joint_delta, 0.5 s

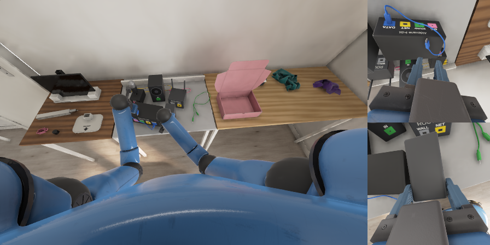R joints -38 17 92 -19 -84 48, 546 63 153, 51 -1 -86, -17 -98 -9, 72. L joints 5 12 114 -4 -98 153, 570 277 231, 47 12 -88, 27 92 27, 28. Torso joints 732. Base. Camera 94 -6 860, 49 -4 -87, -8 -100 0

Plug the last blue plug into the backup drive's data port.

R503495501508512495517 L500499502500499500500 B500500500
